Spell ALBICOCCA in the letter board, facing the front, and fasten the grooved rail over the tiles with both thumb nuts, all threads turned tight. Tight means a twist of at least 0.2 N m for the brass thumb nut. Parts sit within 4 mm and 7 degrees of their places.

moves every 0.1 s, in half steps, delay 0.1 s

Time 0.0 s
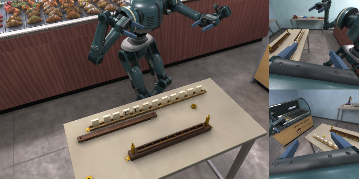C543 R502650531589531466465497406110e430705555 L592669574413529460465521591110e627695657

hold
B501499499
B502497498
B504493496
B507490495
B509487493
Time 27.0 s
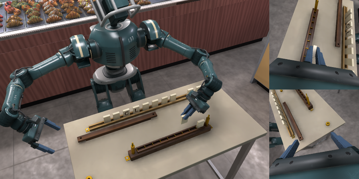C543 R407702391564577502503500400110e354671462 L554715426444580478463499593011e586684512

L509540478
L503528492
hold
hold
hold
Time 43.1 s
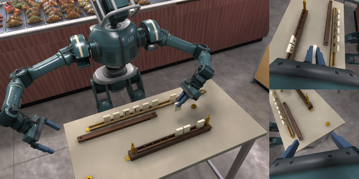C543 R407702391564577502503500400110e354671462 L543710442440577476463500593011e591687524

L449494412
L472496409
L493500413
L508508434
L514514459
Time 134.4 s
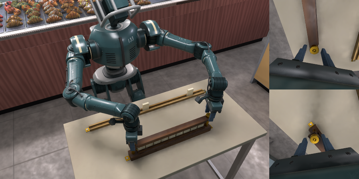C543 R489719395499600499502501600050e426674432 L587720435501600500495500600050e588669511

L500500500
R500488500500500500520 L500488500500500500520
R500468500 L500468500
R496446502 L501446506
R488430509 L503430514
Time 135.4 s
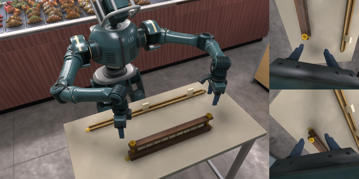C543 R475699404499600499503501600070e409667432 L591700452501600499495501600070e595662526

R453486530e434430511 L513486551e512500533
R473494516e454428509 L508492529e506494525
R487496506e482472506 Le504494509
hold
hold
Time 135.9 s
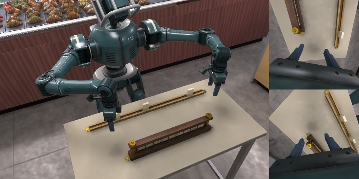C543 R468697408499600499503501600070e400658433 L593697460501600500495500600070e597661533

L500500500
hold
hold
hold
hold
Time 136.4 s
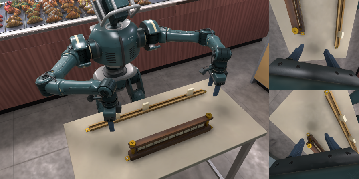C543 R468697408499600499503501600070e400658433 L593697459501600500495500600070e597662533

hold
hold
hold
hold
hold
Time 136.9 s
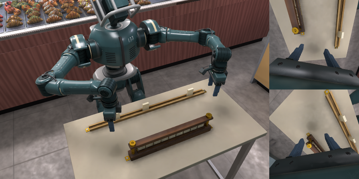C543 R468697408499600499503501600070e400658433 L593697459501600500495500600070e597662533

done
